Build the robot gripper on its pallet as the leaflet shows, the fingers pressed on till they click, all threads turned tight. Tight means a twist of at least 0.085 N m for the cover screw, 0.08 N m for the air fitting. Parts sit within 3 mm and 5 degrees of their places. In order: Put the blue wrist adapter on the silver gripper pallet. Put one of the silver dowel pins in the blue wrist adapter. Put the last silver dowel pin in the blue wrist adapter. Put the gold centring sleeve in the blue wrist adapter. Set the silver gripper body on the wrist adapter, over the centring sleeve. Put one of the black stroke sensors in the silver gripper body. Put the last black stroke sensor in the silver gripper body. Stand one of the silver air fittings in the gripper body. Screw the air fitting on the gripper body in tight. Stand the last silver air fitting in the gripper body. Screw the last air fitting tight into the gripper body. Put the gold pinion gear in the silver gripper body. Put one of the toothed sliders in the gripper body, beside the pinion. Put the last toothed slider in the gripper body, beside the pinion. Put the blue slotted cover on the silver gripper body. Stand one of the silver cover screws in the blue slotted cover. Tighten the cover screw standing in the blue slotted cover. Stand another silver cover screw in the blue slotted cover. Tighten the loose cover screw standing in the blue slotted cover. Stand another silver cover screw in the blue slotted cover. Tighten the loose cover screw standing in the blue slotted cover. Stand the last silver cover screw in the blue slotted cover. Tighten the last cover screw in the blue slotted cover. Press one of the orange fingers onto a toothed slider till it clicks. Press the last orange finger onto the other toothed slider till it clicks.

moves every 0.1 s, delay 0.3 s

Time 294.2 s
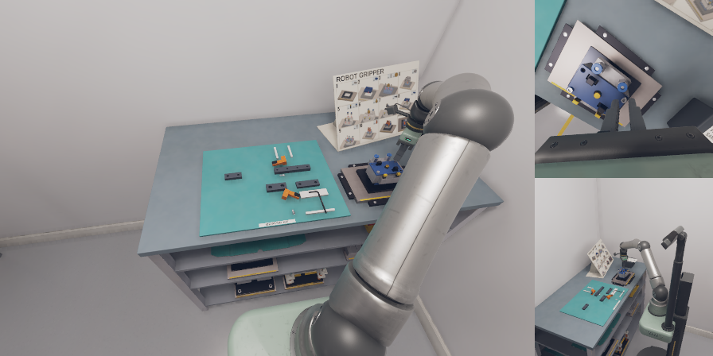C549 R613639394500600500546500589015e573551318 E491549

R500502500500448500500
R500505500500451500500
R500508500500458500500
R500510500500469500500
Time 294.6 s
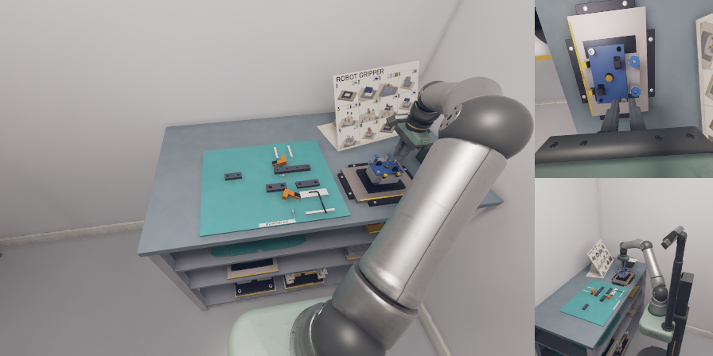C549 R613639394500600500467500595015e578552315 E491549

R500509500500479500500
R499505500500487500500
R500501500500493500485
hold
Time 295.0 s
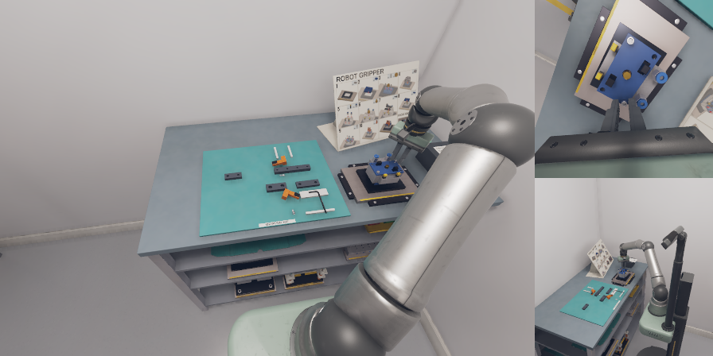C549 R613643394500600500426500567015e581554314 E491549

hold
hold
R500500500500510500500
R500500500501528500500
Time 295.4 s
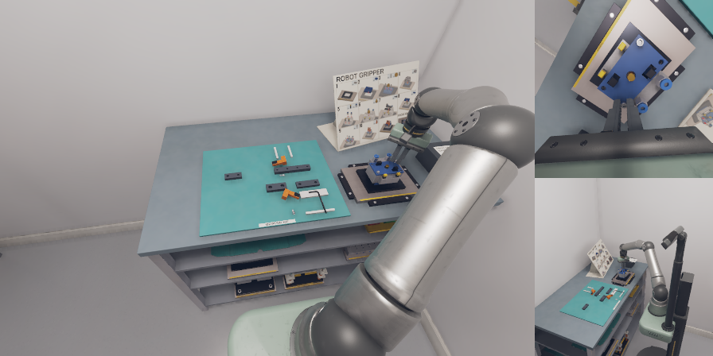C549 R613643394500600500422500562009e582554314 E491549

R500500500501542500500
R500500500500549500500
R500501500500552500500
R500501500500553500500
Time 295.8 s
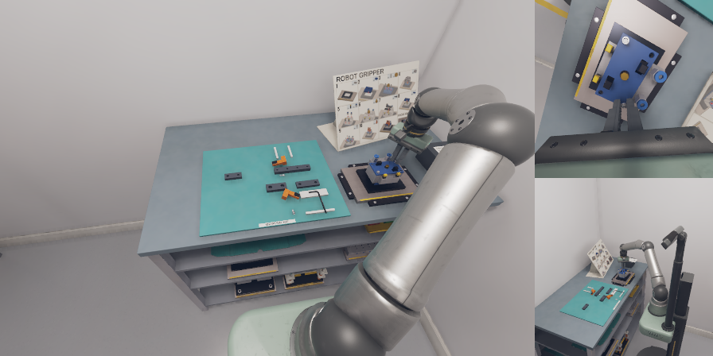C549 R613643394500600500450500587009e579553315 E491549

R500501500499554500500
R500501500499554500500
R500501500500553500500
R500501499500553500500
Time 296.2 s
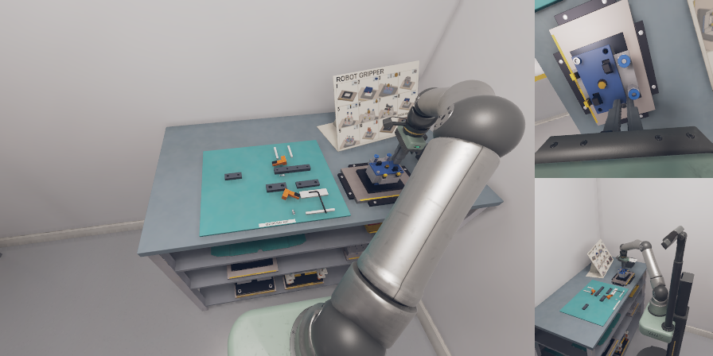C549 R613643394500600500529500596009e574552319 E491549

R500501499500553500500
R500501499500553500500
R500501499499554500500
R500501499499554500500
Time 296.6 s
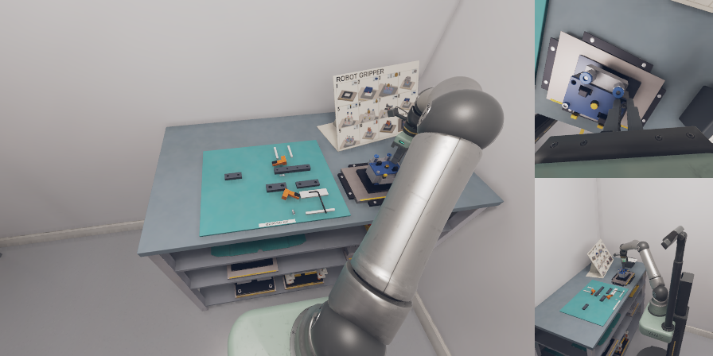C549 R613643394500600501593500536009e569552322 E491549

R500501499500553500500
R500501499500553500500
R500501499500553500500
R500501499500554500500
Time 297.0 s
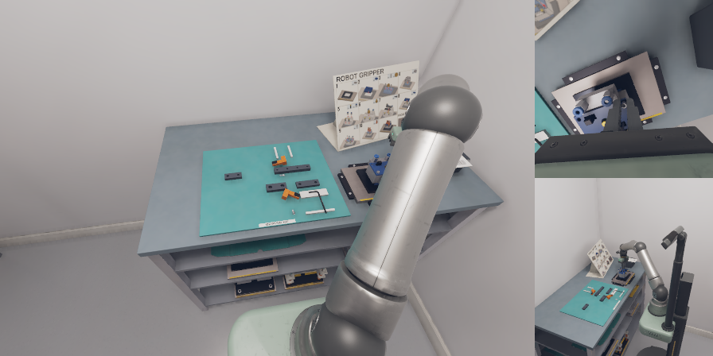C549 R613643394500600500594500465009e564552325 E491549

R500501499500554501500
R500501500499553501500
R500501500499553500500
R500501500500553499500
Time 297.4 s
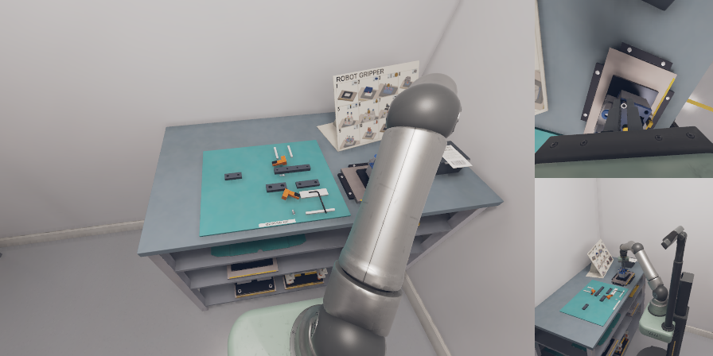C549 R613643394500600501538501408009e559553328 E491549

R500501500500554500500
R500501500500553500500
R500501500500553500500
R500501500500554500500
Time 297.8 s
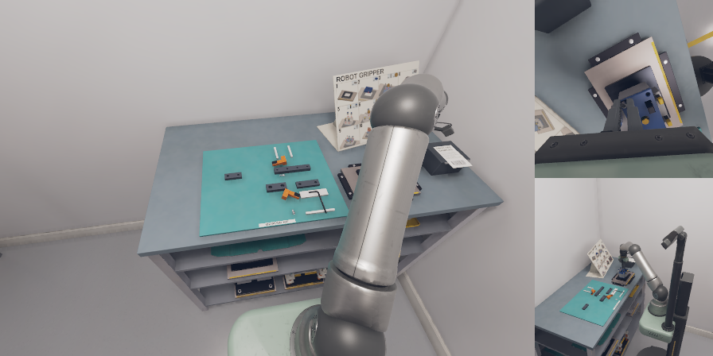C549 R613643394500600500450500414009e554555332 E491549

R500501500500551500500
R500501500500546499500e487508509
R500501500500534499500
R500501500500516500500
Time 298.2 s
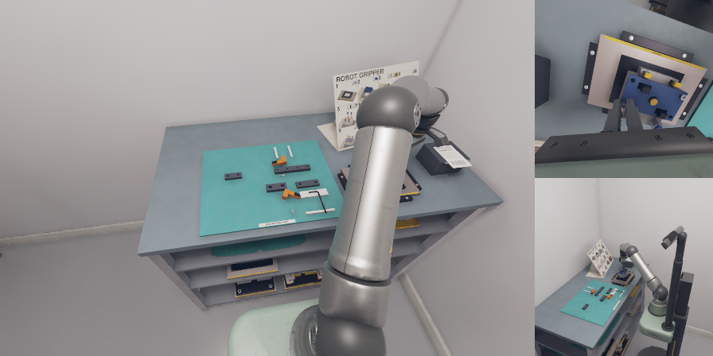C549 R613643394500600500406500466009e550558335 E491549

hold
hold
R500501500500499500510
R500501500500500500506
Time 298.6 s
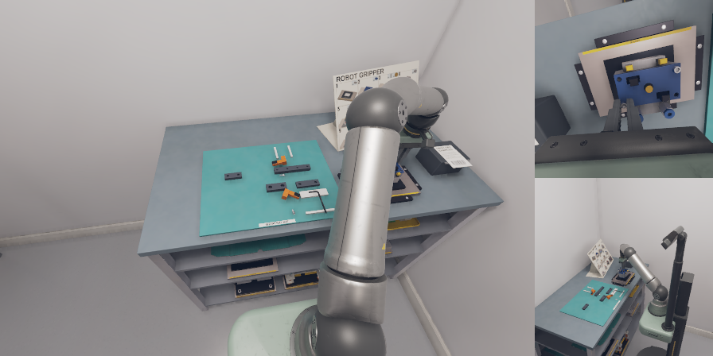C549 R613643394500600500400500497009e547559337 E491549

R500500500500499500500
R500496500500493500500
R500492500500485500500
R500490500500472500500
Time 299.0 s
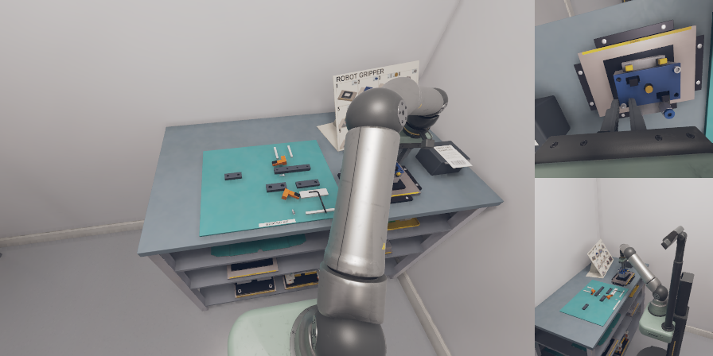C549 R613644394500600500400500497015e547559337 E491549

R500492500500460500500
R500494500500453500500
R501497500500449500500
R500499500500447500500
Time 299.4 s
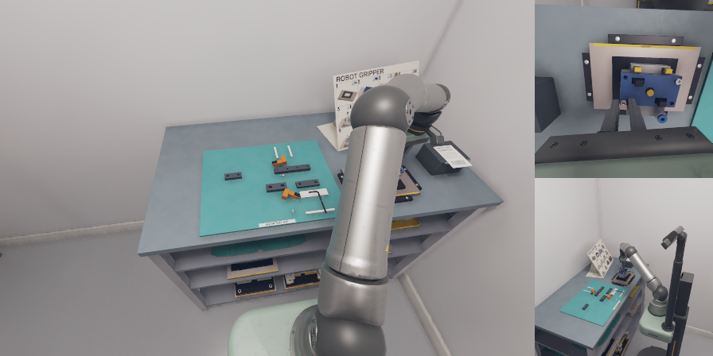C549 R613640394500600500414500449015e549556334 E491549

R500500500500446500500
R500500500500446500500
R500499501500447500500
R500499500500447500500
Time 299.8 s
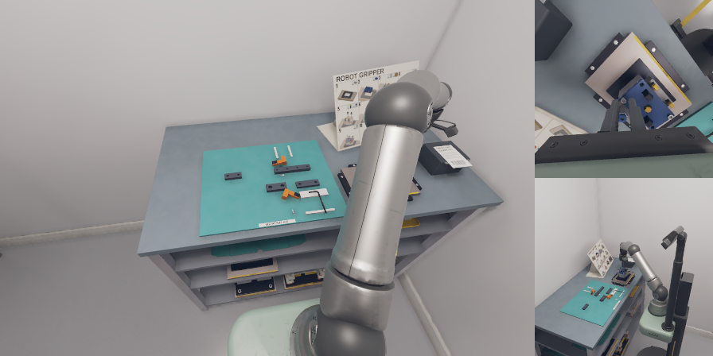C549 R613639394500600500478500402015e554553331 E491549

R500500500499446500500
R500500500499446500500
R500500500500446500500
R500500500501447500500
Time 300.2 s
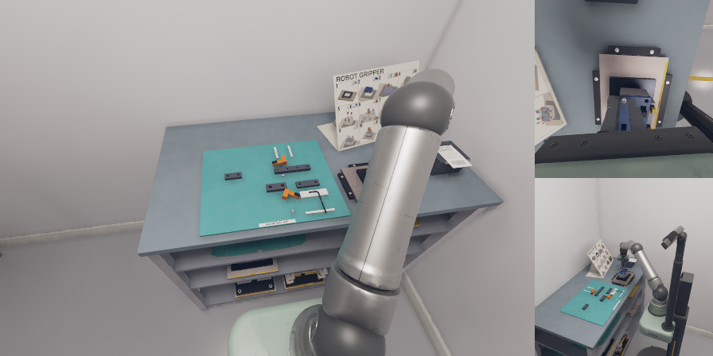C549 R613639394500600500556500417015e559552327 E491549

R500500500500447500500
R500500500499446500500
R500500500500446500500
R500500500500447500500
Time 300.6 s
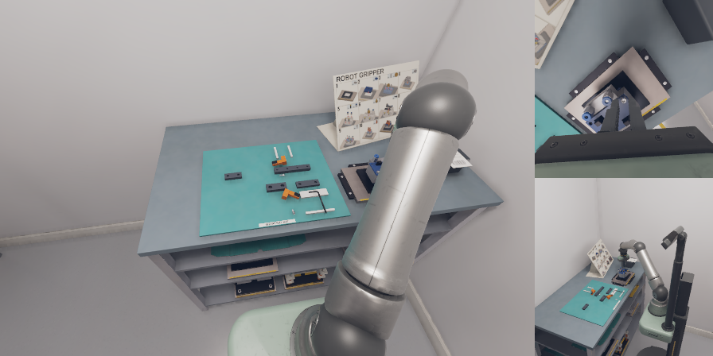C549 R613639394500600500599500485015e564551324 E491549

R500500500500447500500
R500500500500446500500
R500500500500446500500
R500500500500446500500
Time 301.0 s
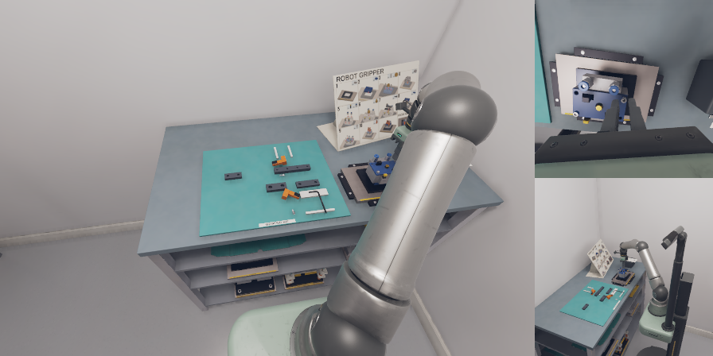C549 R613639394500600500584500554015e569550321 E491549

R500500500500447500500
R500500500500447500500
R500501500500447500500
R500504500500449500500
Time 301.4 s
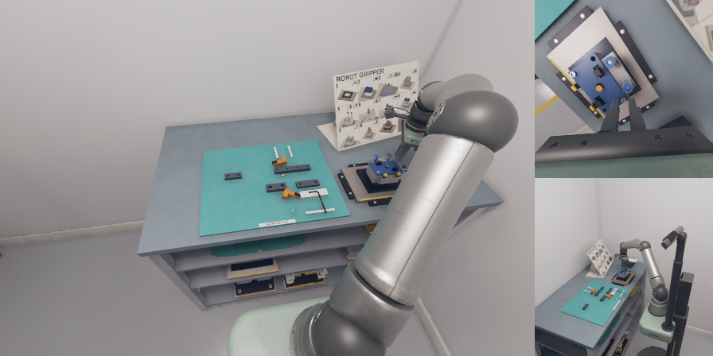C549 R613639394500600500507500600015e574551317 E491549

R500507500500454500500
R500509500500464500500
R499510500500474500500
R500507500500483500500
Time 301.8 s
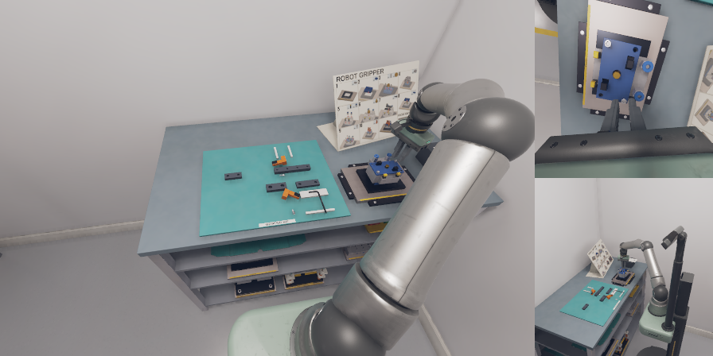C549 R613640394500600500444500583015e579552315 E491549

R500503500500490500485
hold
R500500500500499500500
hold
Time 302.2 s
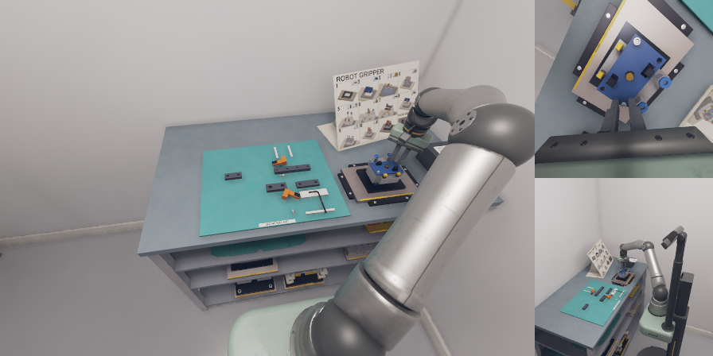C549 R613644394500600500422500563009e581554315 E491549

R500500500500503500500
R500500500500519500500
R500500500500536500500
R500500500500546500500
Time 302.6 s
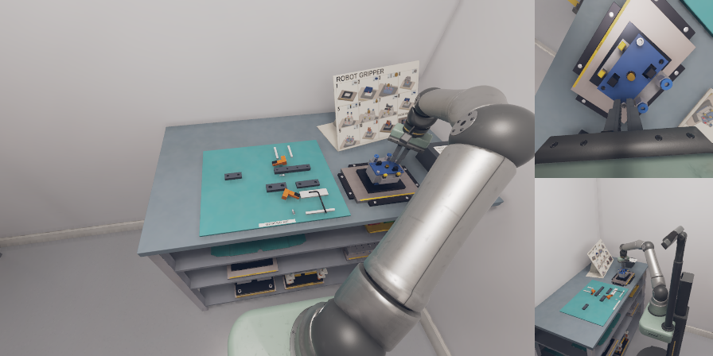C549 R613644394500600500426500567008e581554315 E491549

R500500500500551500500
R500500500500553500500
R500501500500553500500
R500501500500553500500
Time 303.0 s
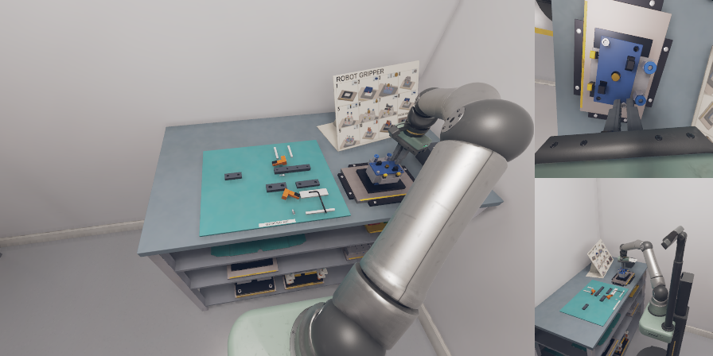C549 R613644394500600500488500599008e577553317 E491549

R500501500500553500500
R500501500500554500500
R500501500499553500500
R500501500499553500500
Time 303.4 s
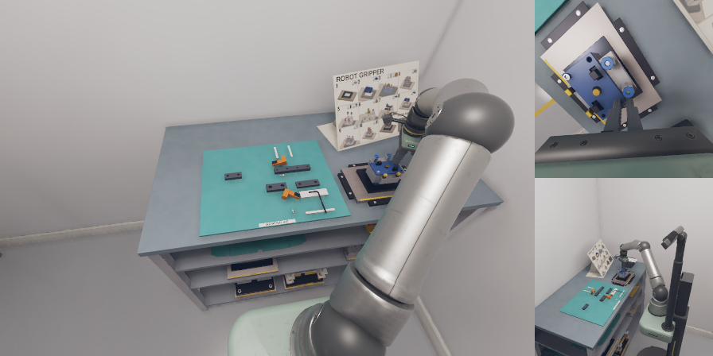C549 R613644394500600500556500583008e572552320 E491549

R500501500500554500500
R500501500500554500500
R500501500500553500500
R500501500500553500500
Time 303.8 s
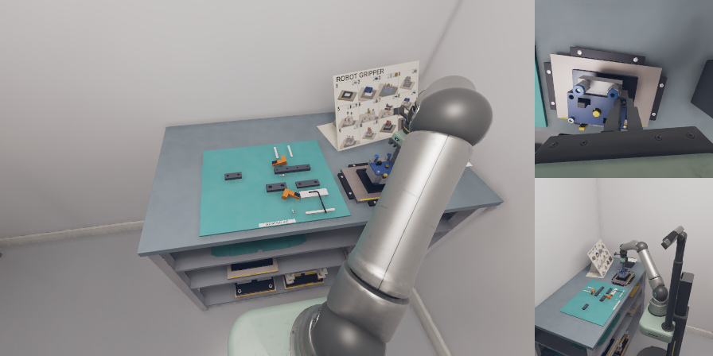C549 R613644394500600500600500505008e566552323 E491549

R500501500500553500500
R500501500500553500500
R500501500500554500500
R500501500499554500500
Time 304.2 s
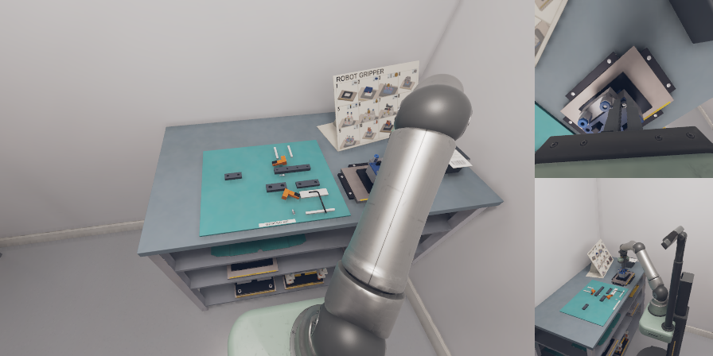C549 R613644394500600500579500439008e561552327 E491549

R500501500499553500500
R500501500500553500500
R500501499500554500500e486506510
R500501500500554500500
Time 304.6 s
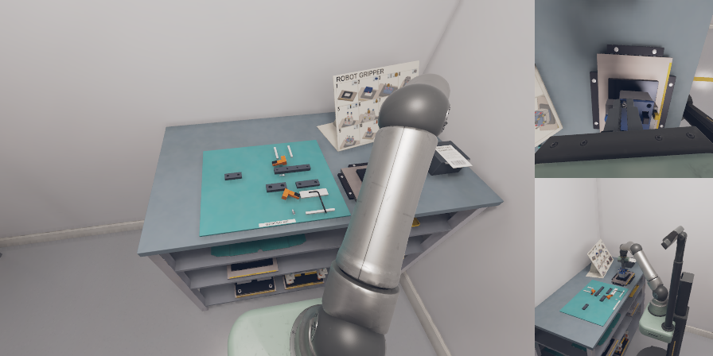C549 R613644394500600500509500400009e556554330 E491549

R500501500500553499500
R500501500500554500500
R500501500500553500500
R500501499500549500500
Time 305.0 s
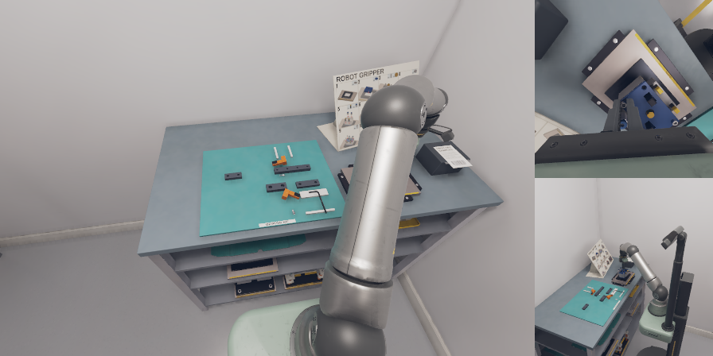C549 R613644394500600500426500433009e551557334 E491549

R500501500500542500500
R500501500500525500500
hold
R500501500500501500500
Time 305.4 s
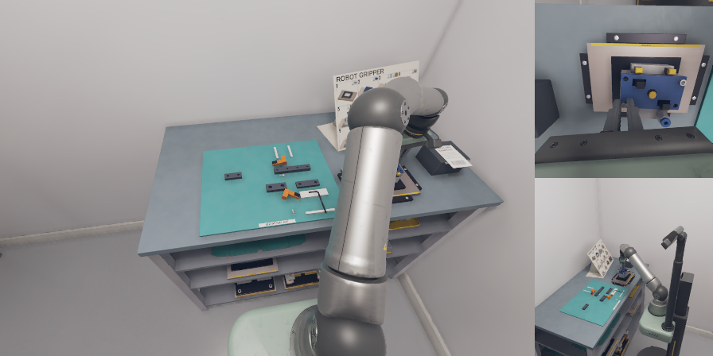C549 R613644394500600500401500489009e547560337 E491549

hold
R500501500500500500510
R500501500500500500505
hold
hold
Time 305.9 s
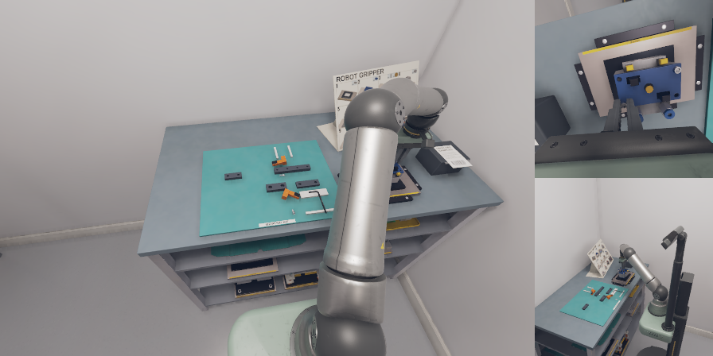C549 R613644394500600500400500497010e546560338 E491549

R500500500
R500491500
R498481501500498500500
R489475503500491500500
R477477505500483500500
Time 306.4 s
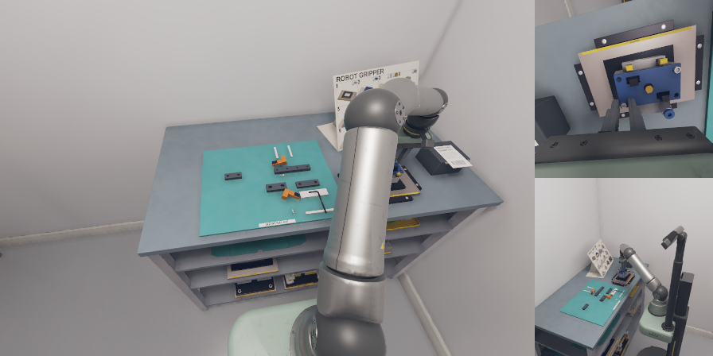C549 R613643393500600500400500497014e546559337 E491549

R466483504500473500500
R459490499499465500510
R456494495499461500500
R456496491500461500500
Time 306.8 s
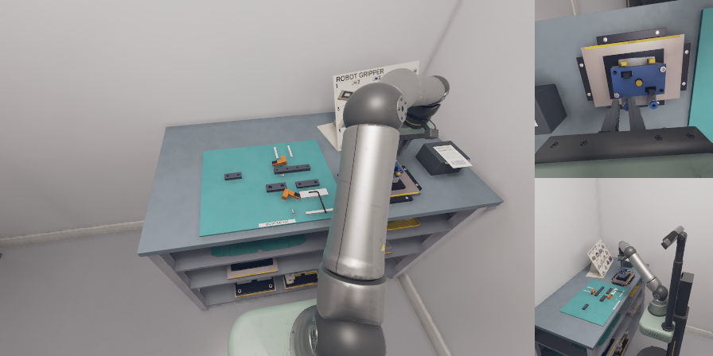C549 R604633395500600500404500472014e541553333 E491549

R457498488500462500500
R458498486499462500500
R458499484499461500500
R459500482499461501500
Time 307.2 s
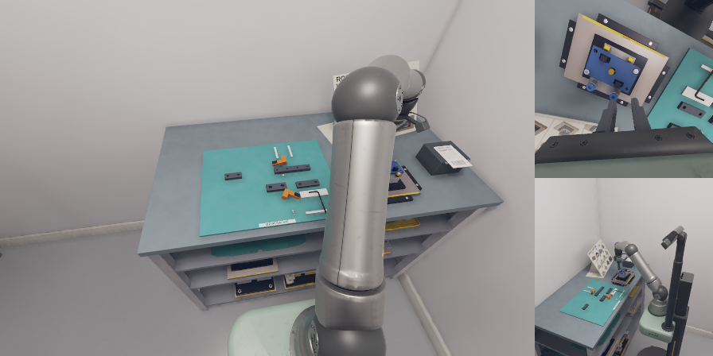C549 R584631392500600500436500423024e533542323 E491549

R460500481499462501500
R461501480500462501500
R461502478500462500500
R462503477499462500500
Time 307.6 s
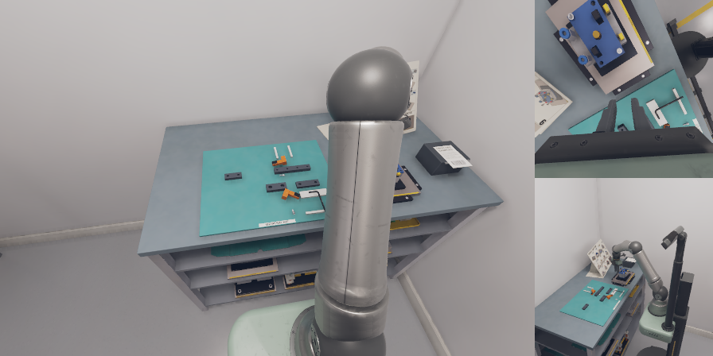C549 R568631385500600499483499401024e529534311 E491549

R462504477499461501500
R463504476499462501500
R464506474499462500500
R464508474500462500500
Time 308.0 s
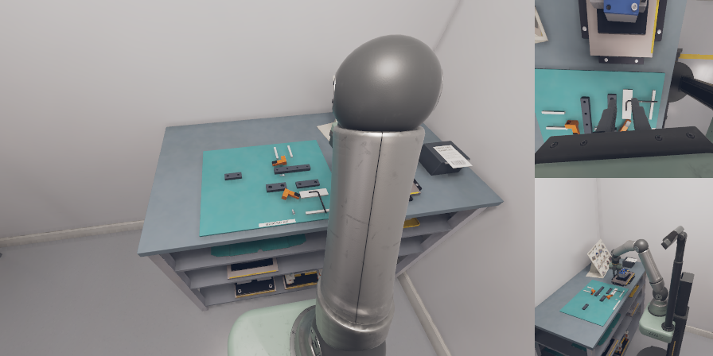C549 R551632375500600499541499409024e527528299 E491549

R466511474500462501500
R467514473499461501500
R470518474499462500500
R474522476499464501500
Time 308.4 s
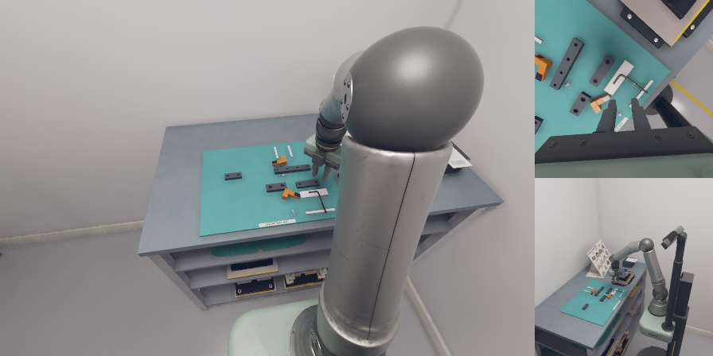C549 R533636362500600500589499454024e526524290 E491549

R481526482499470501500
R488529488500478500500
R493527493500487500500
R497521497500494501500
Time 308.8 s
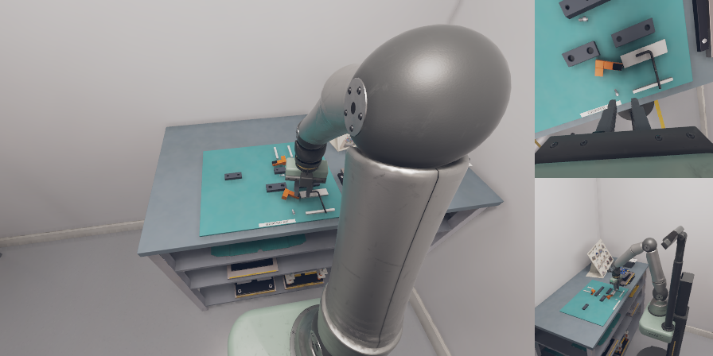C549 R523644353500600499600500501024e525524289 E491549

R500512500
R501504500500500500500
hold
hold
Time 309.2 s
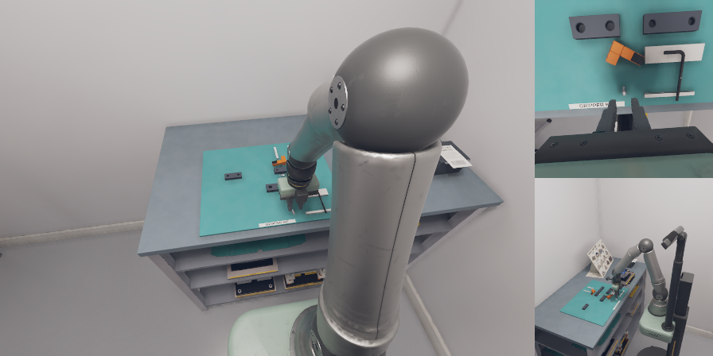C549 R520655350500600499598500519024e524526294 E491549

R500506500
R500512500
R500514500
R500512500
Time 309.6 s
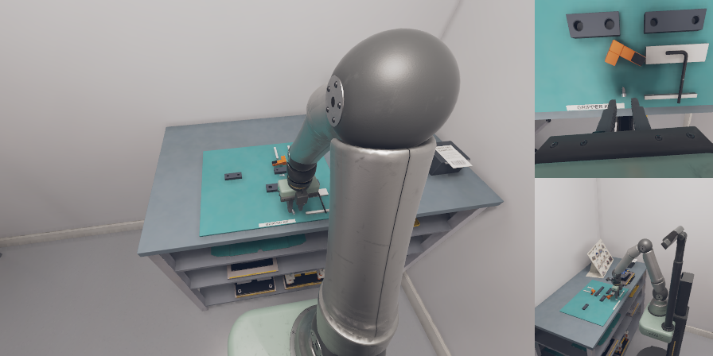C549 R520655351500600499598500519024e523526295 E491549

R500510500
R500508500
hold
R500501500
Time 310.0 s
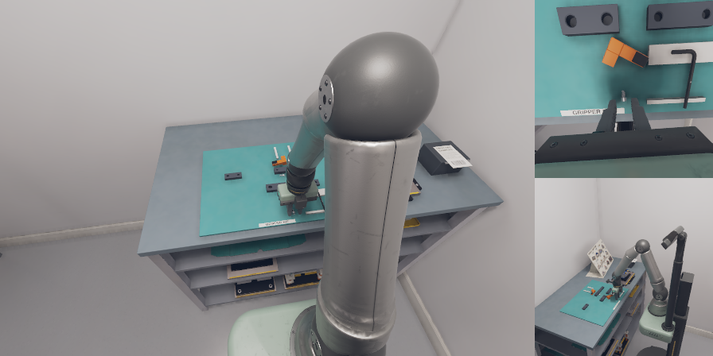C549 R520661350500600499598500519024e523528300 E491549

R500500500501500500476
hold
hold
hold
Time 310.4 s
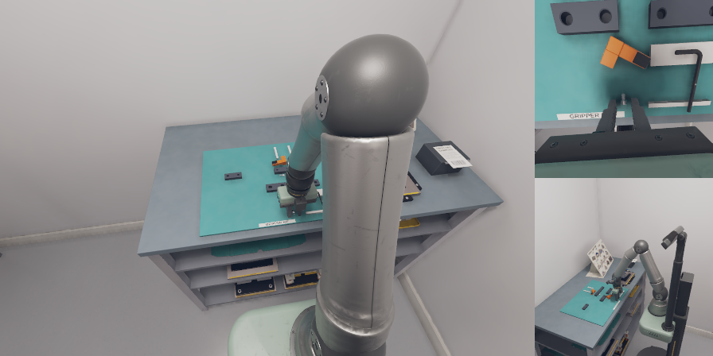C549 R520663350500600499598500519016e522528301 E491549

R500499500
R500494500
R501489500
R501486500
R500486500
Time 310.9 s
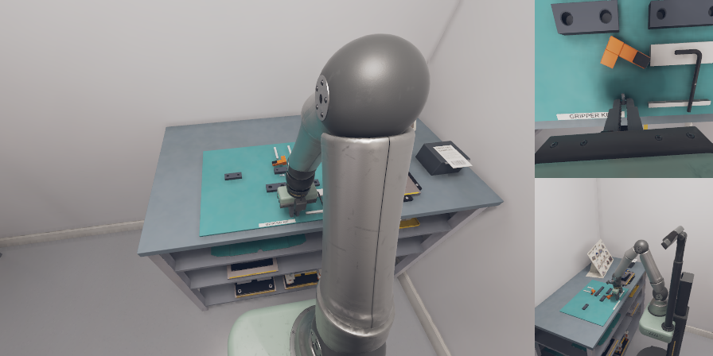C549 R520662350500600499598500519009e523528300 E491549

R499491500
hold
hold
hold
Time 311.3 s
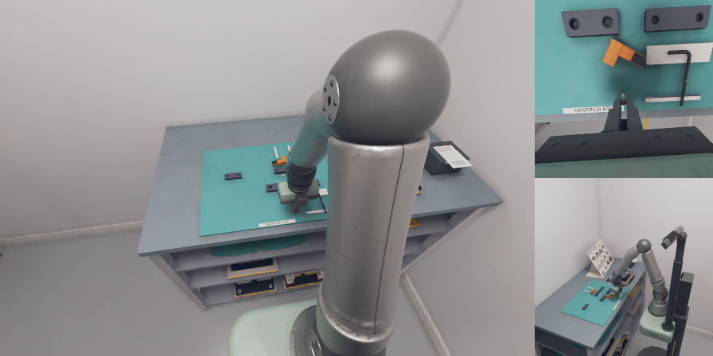C549 R520656350500600500598500519009e524526295 E491549

R502486501499496496500
R503471503498492492500
R508462507497487487500
R515460514495484482500
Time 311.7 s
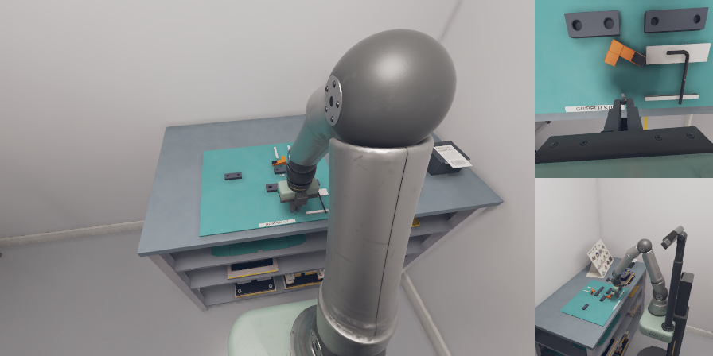C549 R521654351503600499598498521009e523525293 E491549

R523462521493482480500
R530468526491481479500
R537477529490481479500
R541483530488481478500
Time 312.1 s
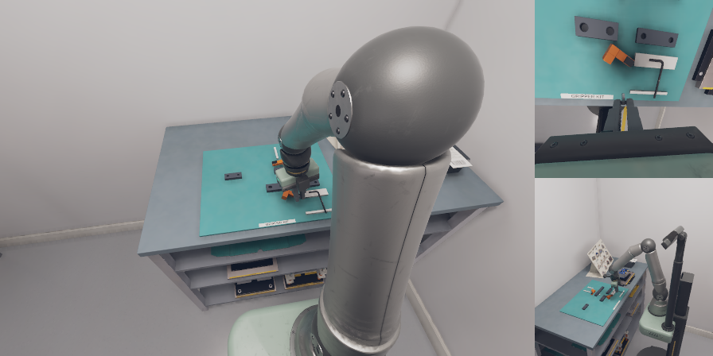C549 R527637356527596495587478544009e522524289 E491549

R543489530487482478500
R544493530486483479500e486518534
R546496529484485479500
R547499528483486480500
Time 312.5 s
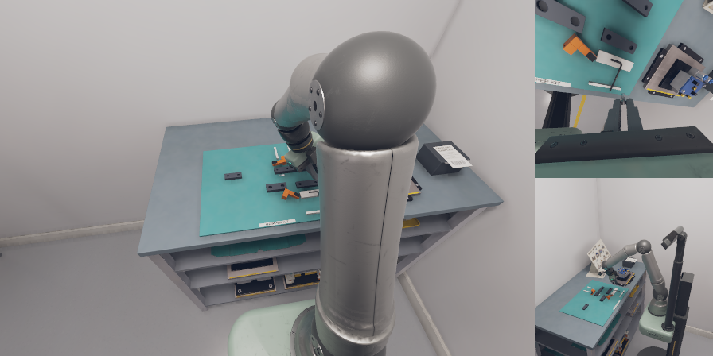C549 R541629367554584492565465567009e518529300 E491549

R549501526481486480500
R549503524480487480500
R547505522480489480500
R546506519481491482500
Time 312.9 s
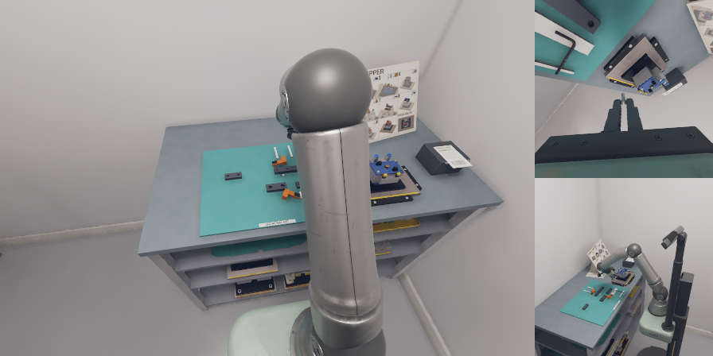C549 R562627380578562488538469587009e514538316 E491549

R542508514483493484500
R537511509485495487500
R527515506489497491500
R518518502493498494500
